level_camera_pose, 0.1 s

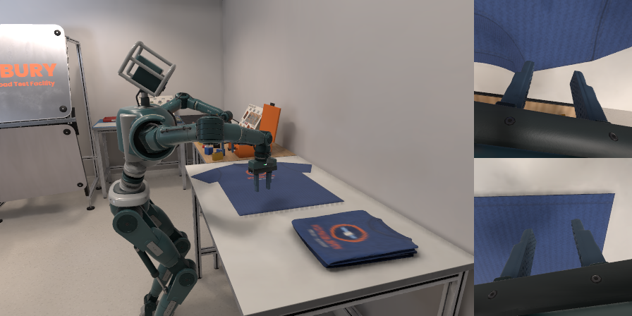R 103 474 1174, 1 100 -1, -89 0 -46, 45. L -58 473 1762, 3 100 1, -98 3 -19, 45. Base. Camera 581, 0 28 96, 100 1 0
R526618544501600499411500454045 L486618690503600501402503481045 B500500500

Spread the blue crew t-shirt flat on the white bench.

R526621544500600499407500463045 L485621692501600500403501477045
